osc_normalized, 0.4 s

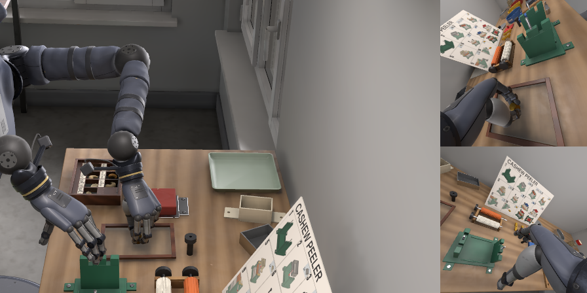R 503 -404 215, 0 0 -100, 100 0 0, 96, tips 15 -12 123, 21 106 124, 4 106 125, -13 107 122, -28 104 102. L 533 -104 24, 0 0 -100, -71 70 0, 9, tips 15 -34 124, 23 -54 125, 6 -60 125, -10 -42 56, -22 -41 51. Base. Camera 988 -1451 1121, -17 85 -51, 97 23 6

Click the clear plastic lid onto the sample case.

[0.000, 0.000, 0.000, 0.000, 0.000, 0.000, -1.00, 0.000, 0.000, 0.000, 0.000, 0.000, 0.000, 0.000, 0.000, 0.000, 0.000, 0.000, 0.000, 0.000, 0.000, 0.000, 0.000, 0.000, 0.000, 0.000, 0.000, 0.000, 1.00, 0.000, 0.000, 0.000, 0.000, 0.000, 0.000, 0.000, 0.000, 0.000, 0.000, 0.000, 0.000, 0.000, 0.000, 0.000, 0.000, 0.000, 0.000]
